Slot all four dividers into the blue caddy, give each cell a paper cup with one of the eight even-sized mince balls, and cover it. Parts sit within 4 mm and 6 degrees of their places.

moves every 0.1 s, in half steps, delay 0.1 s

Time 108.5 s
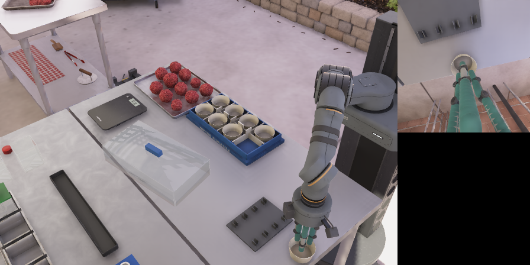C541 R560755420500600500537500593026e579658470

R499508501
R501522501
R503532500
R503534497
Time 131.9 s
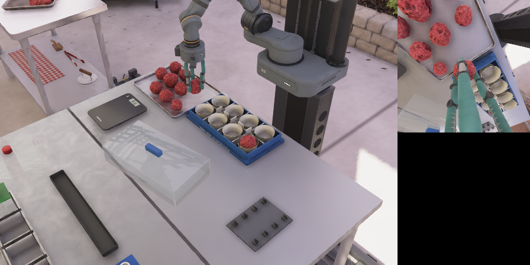C541 R484745608500600500570500571047e519629628

R580492424500494500500e542490471
R581492423500494500500
R582492424499494499500
R581492423499492499500
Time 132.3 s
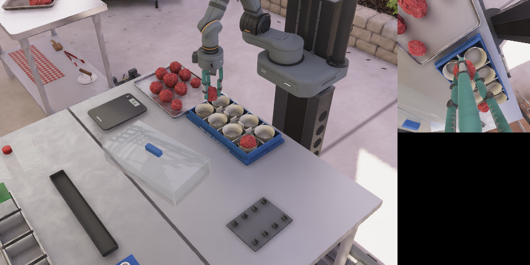C541 R502743591499600500566501575047e528627621

R580492421500492497500
R583492421500494497500
R583492421499494499500
R581492423499492499500
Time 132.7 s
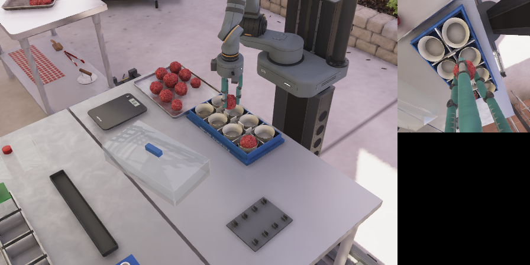C541 R519741574499600501563500578047e534626613

R581492423500492497500
R581494423500494497500e524512450
R580494424499494499500
R577496430499494499500
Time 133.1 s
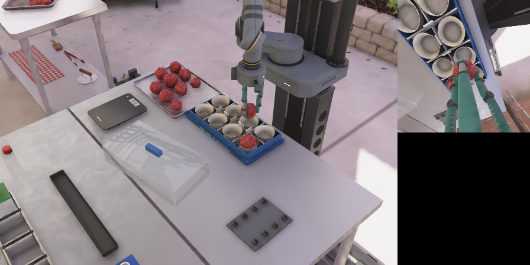C541 R537740556499600501558500581047e539627601

R559510443499494499500
R539528460
R520540481
R507546493
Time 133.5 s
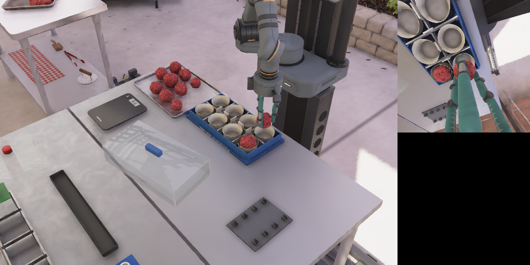C541 R549744545499600501556500583047e544631590

R500546500
R497542500
R500524500
hold
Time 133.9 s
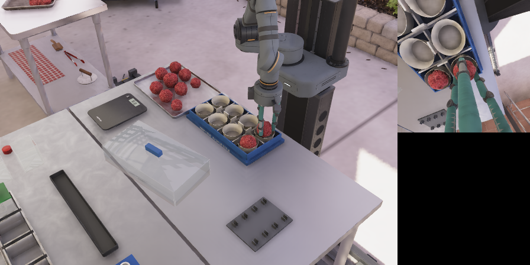C541 R549753545500600501556500583047e545635584

hold
R499500501
hold
R500500500500500500519
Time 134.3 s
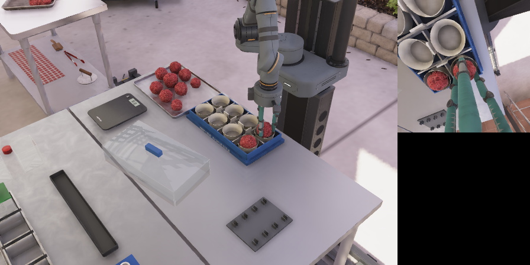C541 R549754545500600500556500583047e545636583

hold
hold
hold
hold
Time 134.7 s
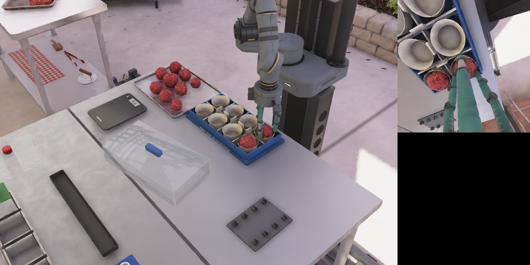C541 R549754545500600500556500583066e545636583

hold
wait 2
R499472499
R496442501
R483428514
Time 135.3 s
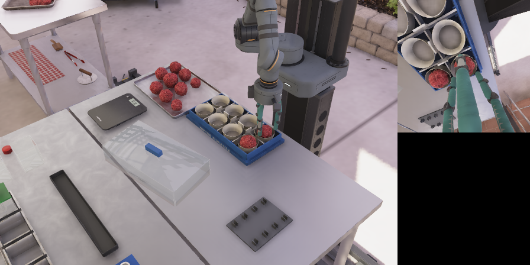C541 R549749545500600500556500583066e545634585

R464430529500502500503
R438456545500506500500
R418488559501508499500
R411504566503508500500
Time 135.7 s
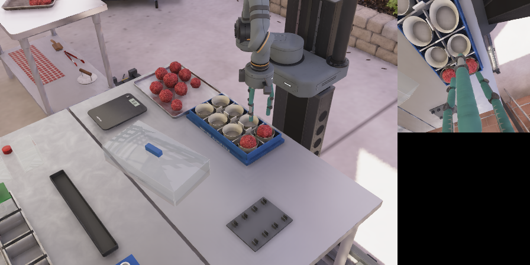C541 R539738552500600499558501582069e541627597

R411504563501506501500
R412504564501506501500
R411504566501508501500
R409504564501508501500
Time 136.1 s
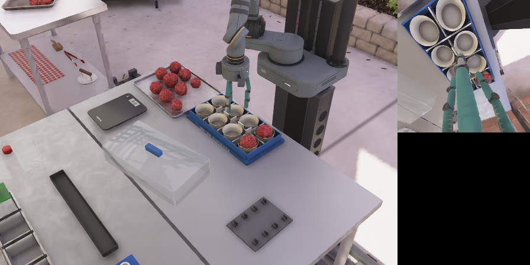C541 R519739567501600500562500579069e535626607

R412504564501508501500
R412504564501506501500
R411504563500506503500
R411504563500508503500
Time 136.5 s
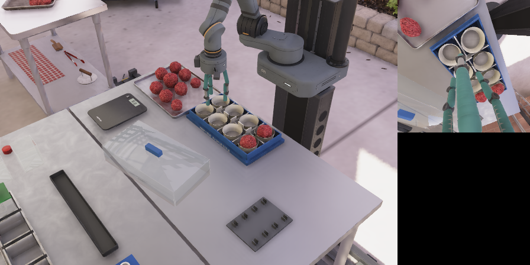C541 R500739581501600500566500575069e528626615

R411504563501508501500e464518529
R411502563501508501500
R412504564500506503500
R411504563500506503500
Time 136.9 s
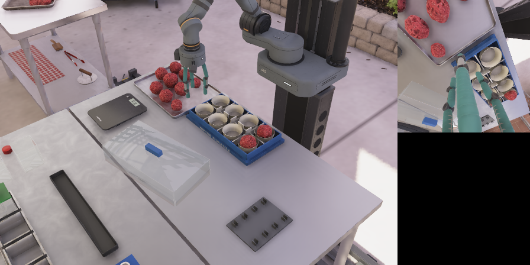C541 R481740596501600500570500571069e519630621

R412504562501508501500
R411504563501508501500
R412506562501506501500
R421512556500506503500
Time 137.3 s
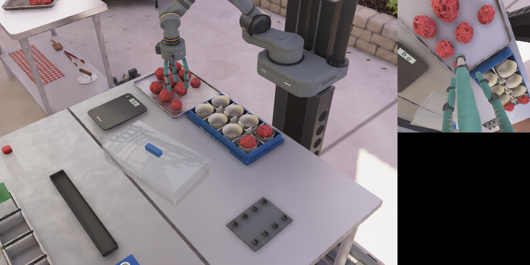C541 R461741610501600500574499567069e508634626

R434520546500506503500
R460532527
R484540510
R497528500
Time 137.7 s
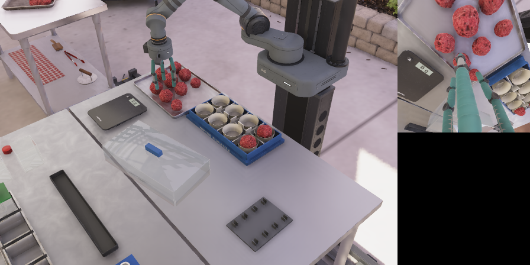C541 R449747619501600499576500565069e498641630

hold
R501500499
hold
R499502499
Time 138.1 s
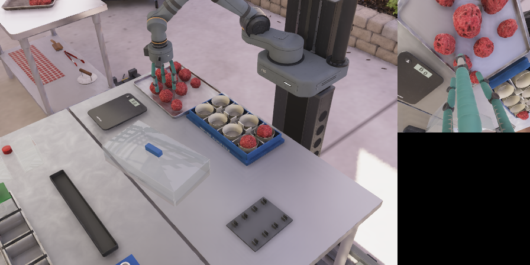C541 R450749618500600500576500565069e497643629

R499516499
R500530500
R500540500
R500542500
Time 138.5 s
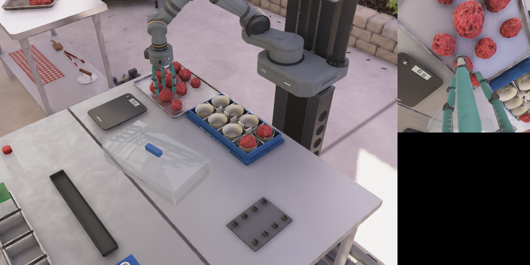C541 R449753618500600500576500565069e496644629

R503540500
R503534500
R500520500
hold
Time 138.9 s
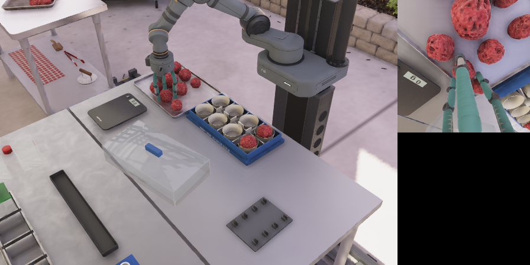C541 R450762618500600500576500565069e492648628

hold
R500498500500500500479
hold
R500500500
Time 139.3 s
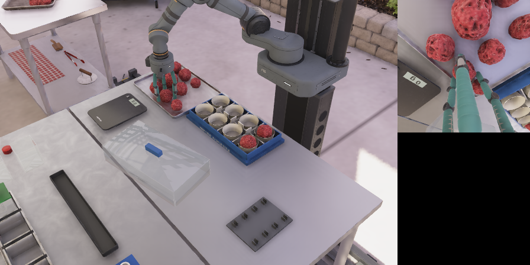C541 R450762618500600500576500565065e492649628

hold
hold
R500500500500500500497
hold
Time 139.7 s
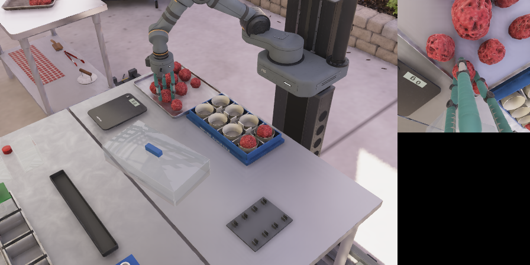C541 R450762618500600500576500565048e492649628

hold
R500498500
R500484500
R500464500e517486506
R500446500
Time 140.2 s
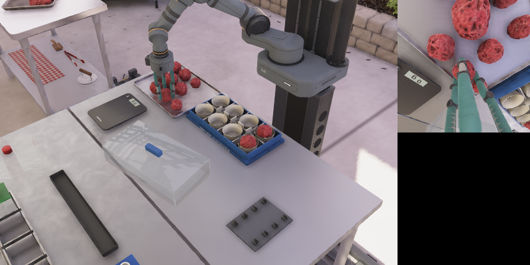C541 R450759618500600500576500565047e493648628

R501436501
R500442500
R499458499
R499478499
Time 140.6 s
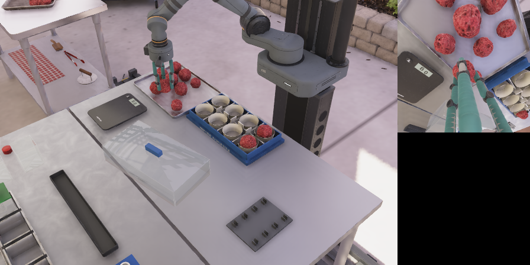C541 R450747618500600500576501565047e498642630

hold
hold
hold
hold
R523498486500496500500
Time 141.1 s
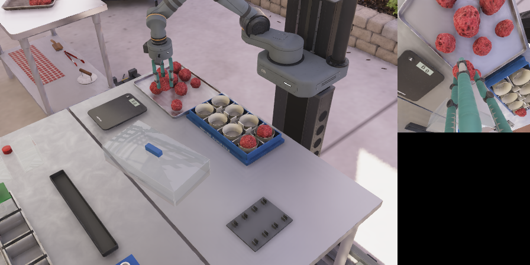C541 R449745618500600500576500565047e498641630

R546496470500492500500
R566492456501486501500
R580492448500482500500
R588492444499482499500
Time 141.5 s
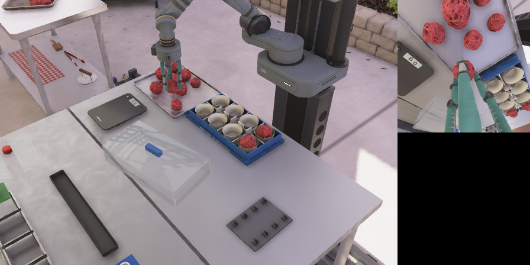C541 R460744611499600500570500571047e504637627

R589492446500482497500
R588494444501482499500
R586494443500482500500
R588492444499482499500e547488486
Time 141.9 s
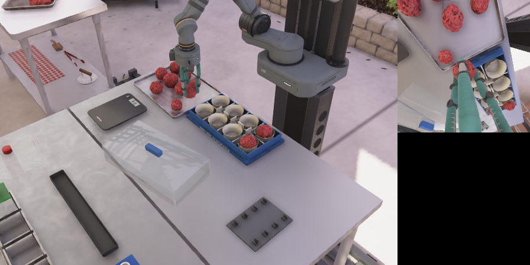C541 R480743599499600500560500580047e516631622

R588492444500482497500
R588492447500482497500
R586494443500482497500
R588494441500482497500
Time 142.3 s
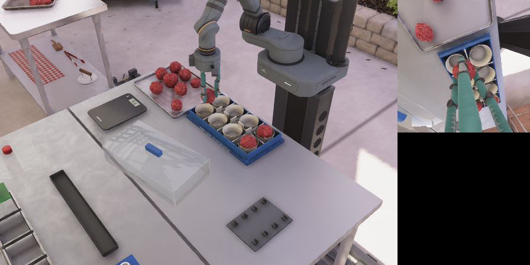C541 R499741586499600501548500588047e526628618

R588492444499482499500
R588492444497482497500
R586494446500482497500
R585498444500482497500
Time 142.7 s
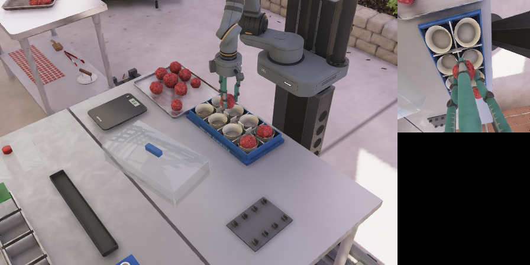C541 R518740574499600500536500593047e534625613

R579504447499484499500
R562516460499488499500
R540528476500492497500
R522538485500496497500
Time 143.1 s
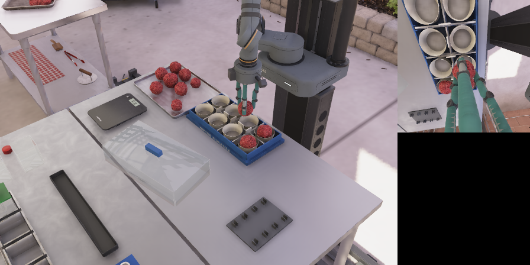C541 R533742564499600500525500597047e539626605

R510542490499496499500
R504542496
R500538500
R500522500
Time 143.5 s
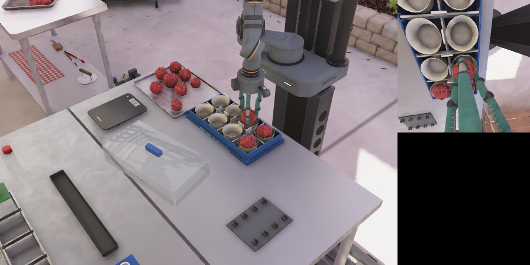C541 R535752562500600500523500597047e539630597

hold
hold
hold
hold
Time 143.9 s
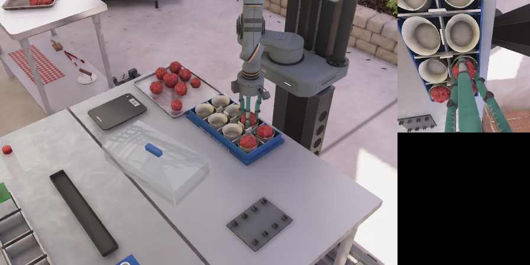C541 R535753562500600500523500597047e539631595

hold
R503500503
R504500504
hold
R499500501500500500519
hold
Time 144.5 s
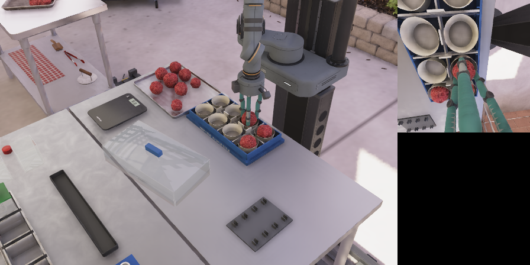C541 R536754563500600500523500597047e539631595

hold
hold
hold
hold
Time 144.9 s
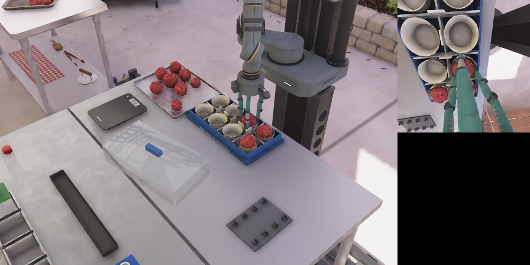C541 R536754563500600500523500597066e539631595

hold
hold
R500472500
R499444501
R486428514500498500500
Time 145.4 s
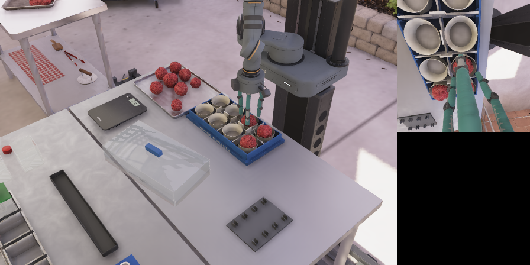C541 R535747563500600500523500597066e539628600

R470430532500496500503
R446456551500492500500
R429488568501490499500
R422504574503490500500e487500551
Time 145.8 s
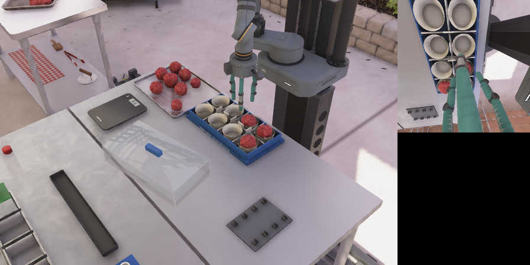C541 R527738571500600499519501598069e538624611

R422506574501490501500
R422504574501490501500
R422504574501488501500
R420506573501488501500
